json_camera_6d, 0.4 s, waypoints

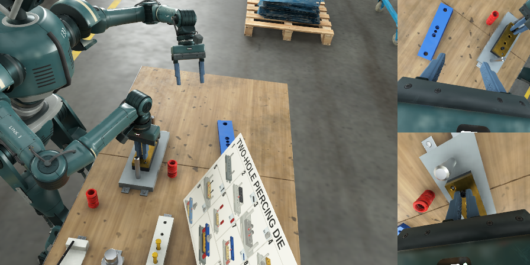R -183 70 1206, -5 75 66, -95 -25 20, 11. L -29 -180 1290, 8 98 16, -97 11 -22, 72. Base. Camera 925, 6 -75 -66
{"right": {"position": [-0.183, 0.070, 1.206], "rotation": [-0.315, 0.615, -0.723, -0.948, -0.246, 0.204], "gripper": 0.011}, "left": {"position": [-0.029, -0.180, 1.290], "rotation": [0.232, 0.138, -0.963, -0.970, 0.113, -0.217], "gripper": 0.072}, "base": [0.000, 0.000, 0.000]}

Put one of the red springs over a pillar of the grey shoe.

{"right": {"position": [-0.182, 0.072, 1.204], "rotation": [-0.405, 0.588, -0.700, -0.913, -0.297, 0.278], "gripper": 0.000}, "left": {"position": [-0.029, -0.180, 1.289], "rotation": [0.232, 0.138, -0.963, -0.970, 0.113, -0.217], "gripper": 0.072}, "base": [0.000, 0.000, 0.000]}
